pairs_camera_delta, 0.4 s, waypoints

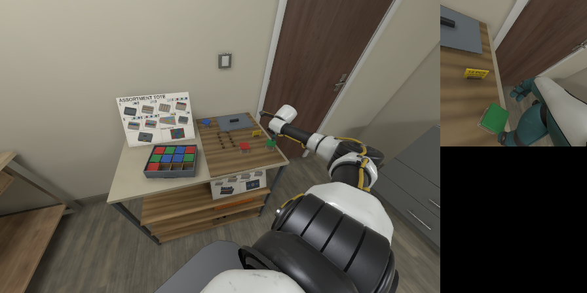R 315 -70 856, 0 72 69, 39 -64 66, 66, tips 15 7 125, 24 88 126, 7 87 125, -10 40 66, -21 39 59. Base. Head -40 43. Camera 661, 0 -72 -69

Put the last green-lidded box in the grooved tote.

position x=-1 y=+50 z=+50 rotation rx=-0.2 ry=+0.1 rz=+0.3 grip=+1 thumb thumb_x=+0 thumb_y=+0 thumb_z=+0 index index_x=+0 index_y=+0 index_z=+0 middle middle_x=+0 middle_y=+0 middle_z=+0 ring ring_x=+0 ring_y=+0 ring_z=+0 little little_x=-1 little_y=+0 little_z=-1 | base forward=+0 left=+0 turn_left=+0.0
